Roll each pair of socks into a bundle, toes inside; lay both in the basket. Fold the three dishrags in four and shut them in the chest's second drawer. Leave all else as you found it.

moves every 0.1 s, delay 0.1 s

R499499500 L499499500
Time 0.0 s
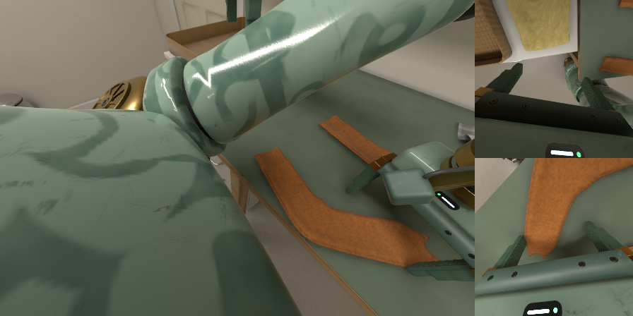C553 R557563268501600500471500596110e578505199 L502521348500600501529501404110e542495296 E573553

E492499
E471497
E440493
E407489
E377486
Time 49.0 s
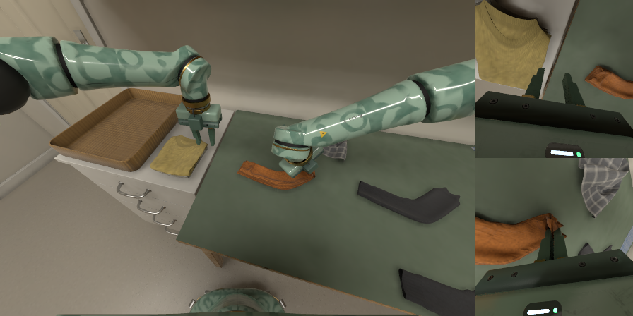C550 R558602329551581529570441541004e589517299 L476587343500600500599500483036e418518302 E500550

R496500498503500497500
R493501496505500493500
R491501495506500491500
R492501495505501492500
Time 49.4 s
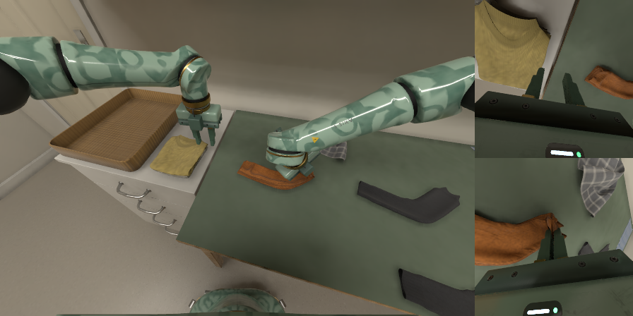C550 R557602328556576532566436538004e585517301 L476587343500600500599500483036e418518302 E500550

R493503496504501494500
R494505496503500496500
R495506496502500497500
R496505497502500497500
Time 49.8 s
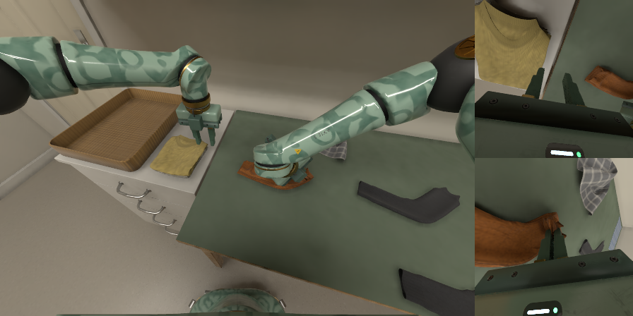C550 R554604327562570536561429534004e575518303 L476587343500600500599500483036e418518302 E500550

R497503498
hold
hold
hold
hold
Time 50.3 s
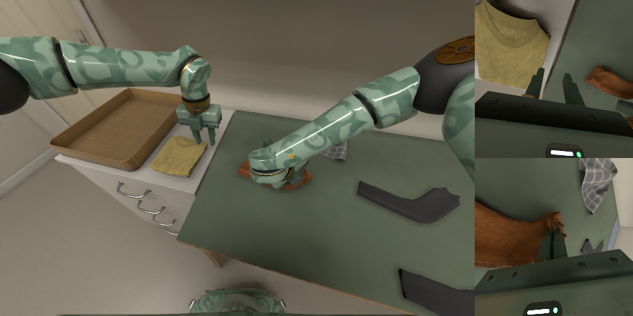C550 R553605326563568537560427533004e572520304 L476587343500600500599500483036e418518302 E500550

hold
hold
R501499500
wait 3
R499502499500500499500
R498504498500500499510
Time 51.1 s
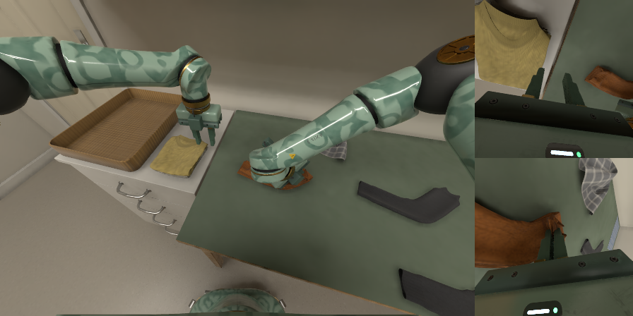C550 R553605326563568537560427533004e572520304 L476587343500600500599500483036e418518302 E500550

R499502498500500499504
R501499500500500500506
R502497501
R502497501500500500509
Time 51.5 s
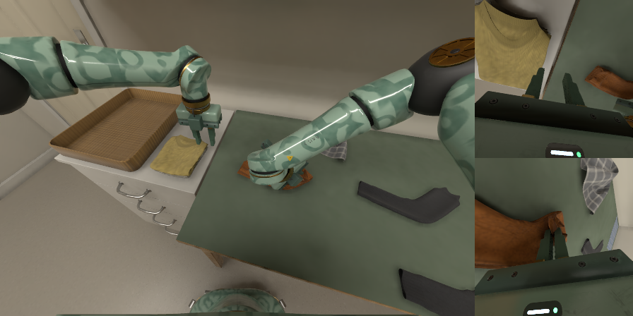C550 R553606326564568537559426534007e571520304 L476587343500600500599500483036e418518302 E500550

R502497500
R502497500500500500504
hold
R501498500
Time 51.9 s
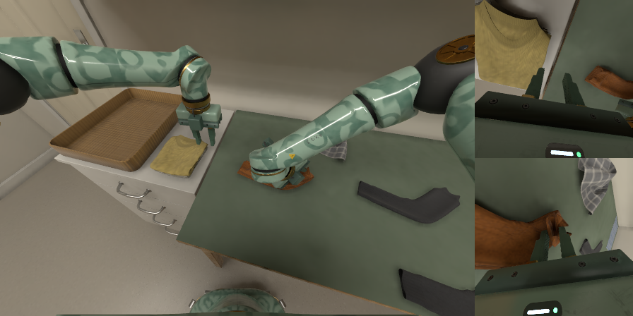C550 R553605326564568536559426534020e572519304 L476587343500600500599500483036e418518302 E500550

R498496498
R495494496
R492493495
R492493496500500500504
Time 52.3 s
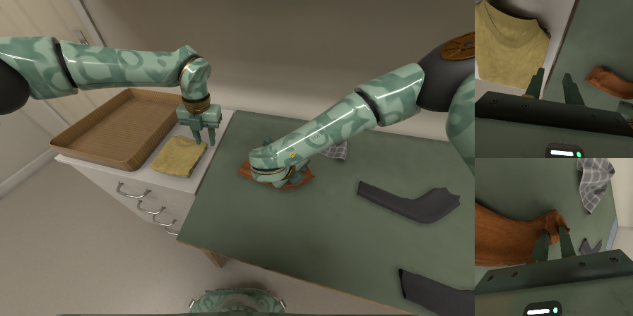C550 R552603326564568537559427534020e572518304 L476587343500600500599500483036e418518302 E500550

R493493496
R494493495499500501508
R496493497496500506500
R500493500493500513504
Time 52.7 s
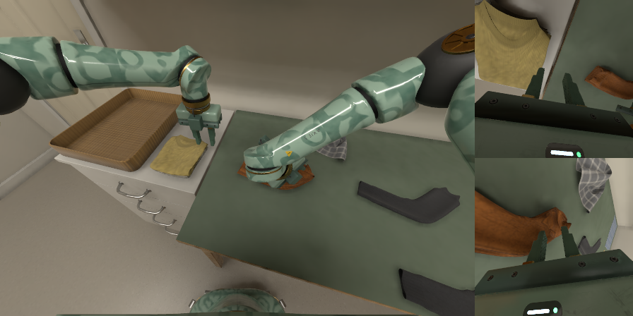C550 R549601324563568536559427534028e570517304 L476587343500600500599500483036e418518302 E500550

R502494501491500516500
R503494501490500517504
R501493500490500517500
R501493500490500517504
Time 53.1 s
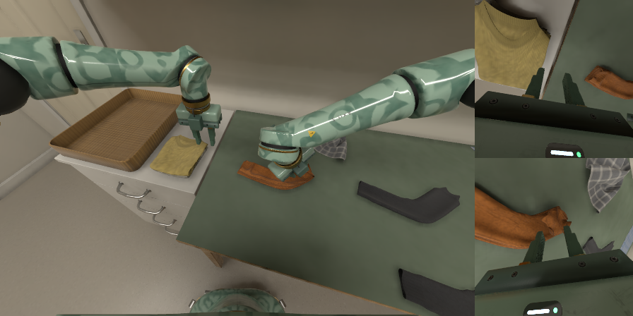C550 R550598324548584527573445542036e585516300 L476587343500600500599500483036e417518302 E500550

R501493500490500517500
R502493501491500515500
R501495501495500510500
hold
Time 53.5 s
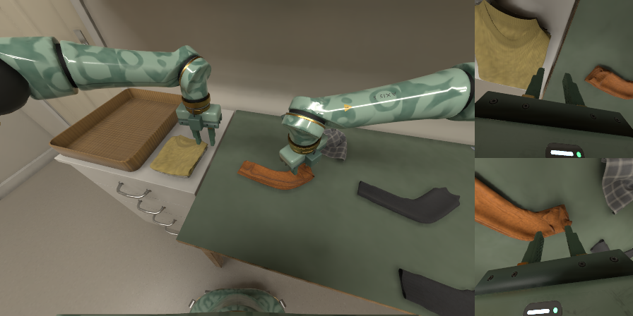C550 R550595325526595514583470548040e600519294 L476587343500600500599500483036e417518302 E500550

hold
hold
R505501502497501505500
R510502504494501510500
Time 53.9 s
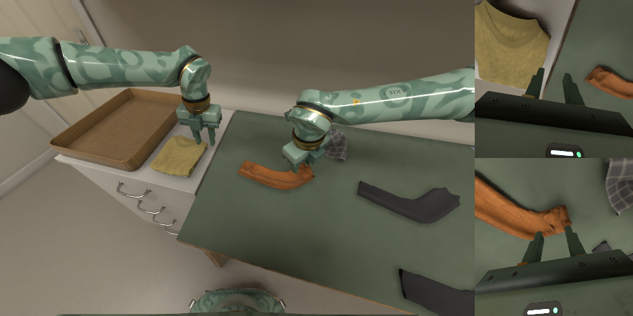C550 R550595325523597513584474548040e602519293 L476587343500600500599500483036e418518302 E500550

R513503505493500513500
R512502506493500513500
R511502506493500513500
R511501506493500513500
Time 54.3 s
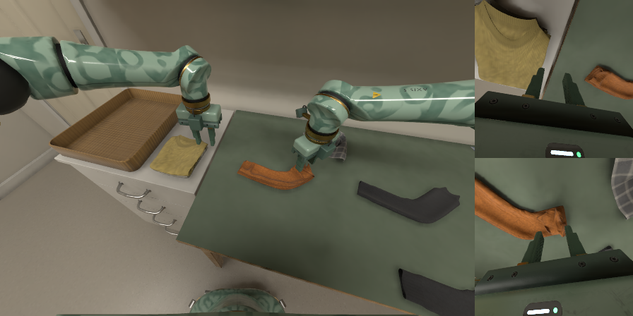C550 R555596327507600504587492549040e610524288 L476587343500600500599500483036e417518302 E500550

R511502506492500513500
R510502505493500513500
R506506503496500508500
R502509500499500503497
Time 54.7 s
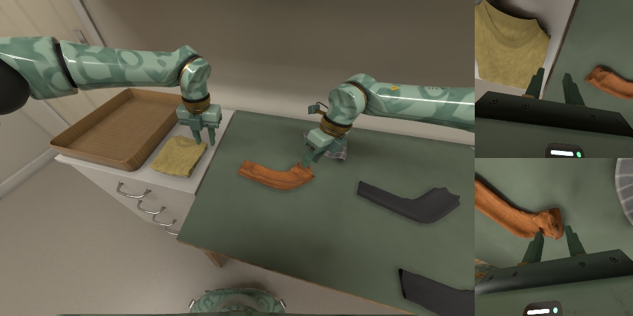C550 R560597329488599493586514549040e616528283 L476587343500600500599500483036e417518302 E500550

R498511498500500500500
R498511498
R498512499
R499511499
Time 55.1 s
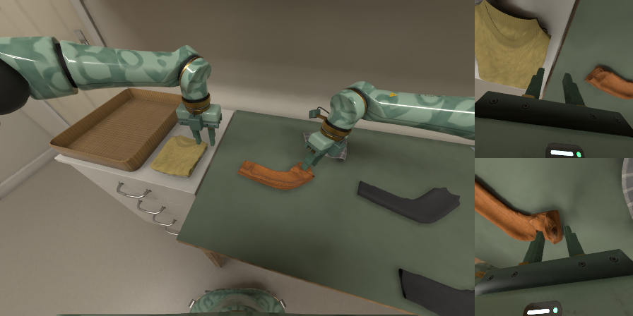C550 R560602329485599492586517549037e616531283 L476587343500600500599500483036e418518302 E500550

R498511498
R498510498
R499506499
hold
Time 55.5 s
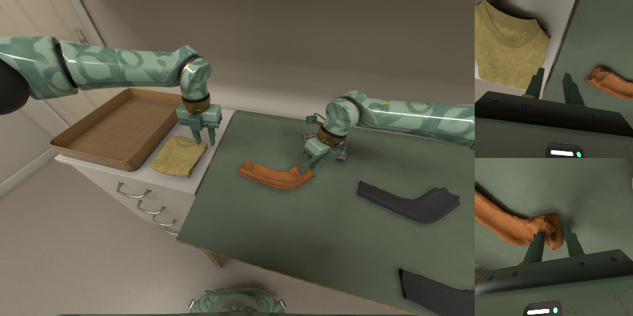C550 R559607329485599491586517549037e616533284 L476587343500600500599500483036e418518302 E500550

R500500500
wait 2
R500500499
R500501499
R500502499
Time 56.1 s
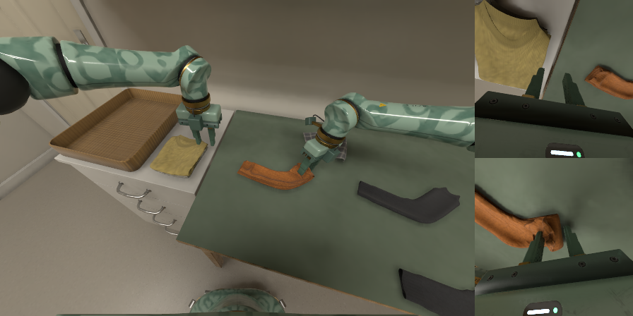C550 R559608329485599492586517549037e616534284 L476587343500600500599500483036e418518302 E500550

R500502499
hold
R499501499
R499502499
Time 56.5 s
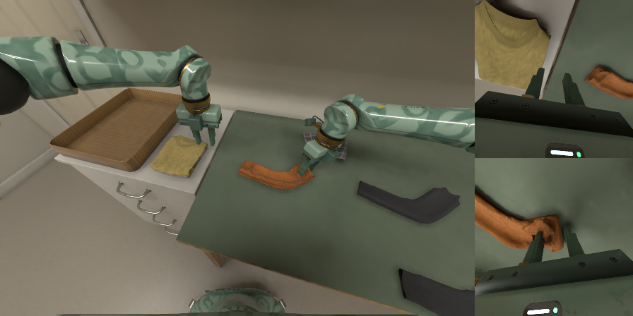C550 R559608329485599492586517549037e616534284 L476587343500600500599500483036e418518302 E500550

R499502499500500500492
R499501499
R498500499500500500489
R497500498
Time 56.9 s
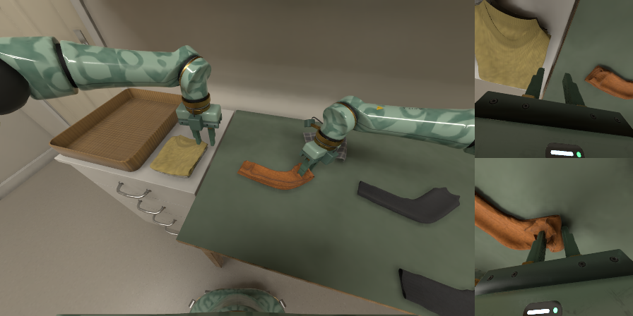C550 R559609329485599492586517549022e615535284 L476587343500600500599500483036e418518302 E500550

R497501498500500500490
R497502498500500500490
R498502498500500500496
R497501497
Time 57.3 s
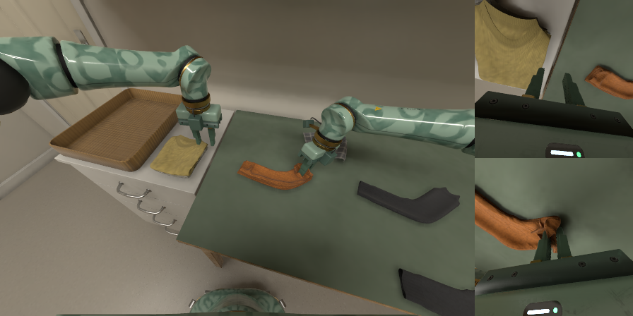C550 R557609328485599492586517549008e615535285 L476587343500600500599500483036e418518302 E500550

hold
R497502498
R497501497
hold
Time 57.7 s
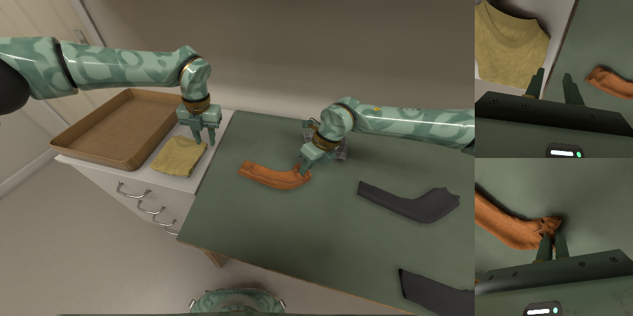C550 R557609328485599492586517549007e615535285 L476587343500600500599500483036e417518302 E500550

hold
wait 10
R499498499502500496500
R498493498504501492500
R497490498506501490500
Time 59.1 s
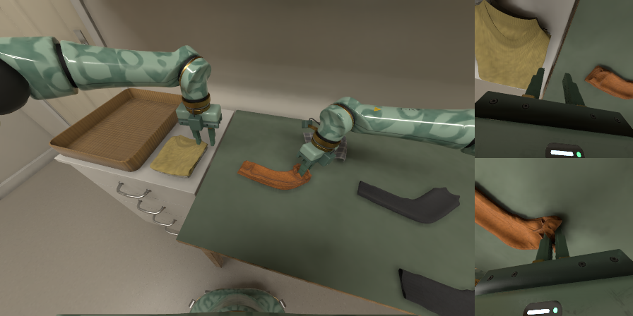C550 R556609327487599493586515549007e615534285 L476587343500600500599500483036e417518302 E500550

R498489498506501490500
R497491498506502489500
R496493498506502488500
R495494497505502488500
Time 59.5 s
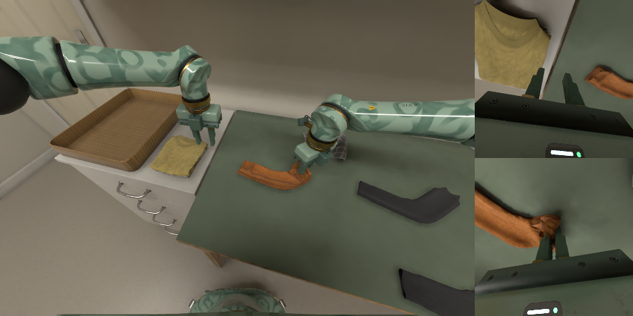C550 R555605327502600501588498547007e611530288 L476587343500600500599500483036e417518302 E500550

R495493496505502489500
R495493496506503489500
R495493496506503488500
R494495496505503488500
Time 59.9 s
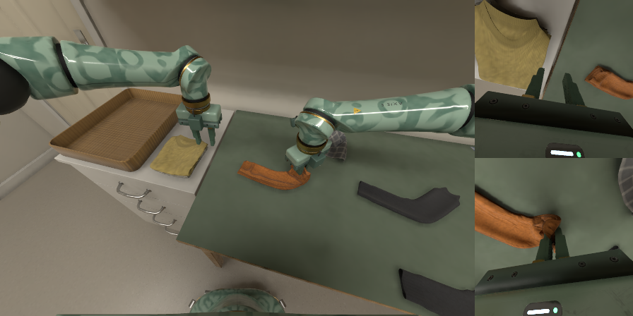C550 R553602326518598509588480543007e605525292 L476587343500600500599500483036e418518302 E500550

R493497496505503489500
R492499496505504489500
R492499496505504489500
R492498497505504489500
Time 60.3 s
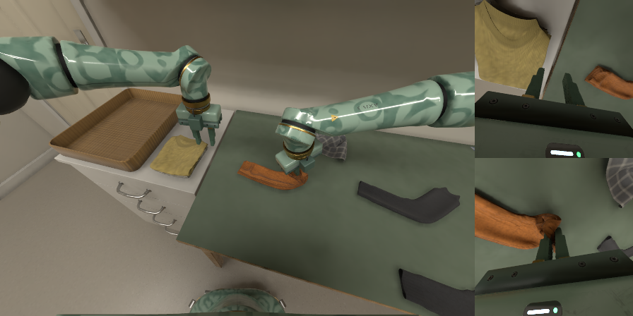C550 R550601324535593515585462537007e594522298 L476587343500600500599500483036e418518302 E500550

R492498497505504489500
R492500496504503490500
R493502497503503491500
R493502497502503491500
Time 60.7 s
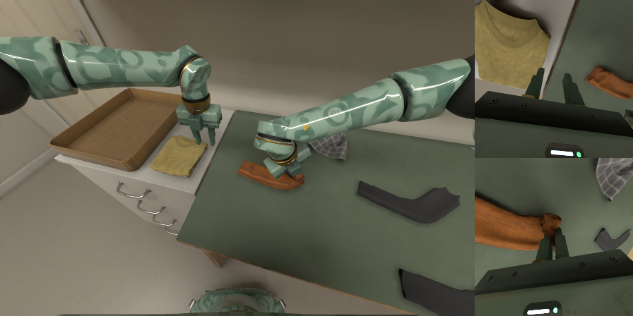C550 R547601323549585519580447529007e582520302 L476587343500600500599500483036e418518302 E500550

R493503497502503491500
R493503497503503492500
R494502498503503492500
R494503498502503493500
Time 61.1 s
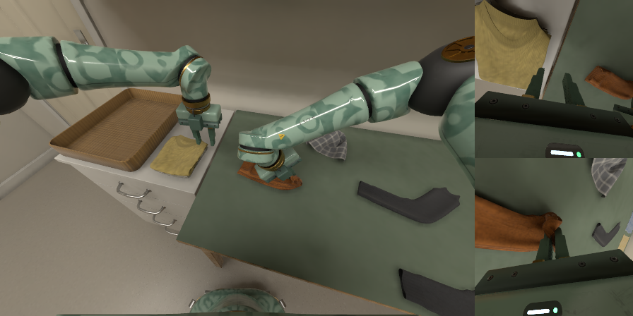C550 R544602322561577519574437524007e571520305 L476587343500600500599500483036e418518302 E500550

R494505498502503495500
R495506498502502496500
R496506498501502496500
hold
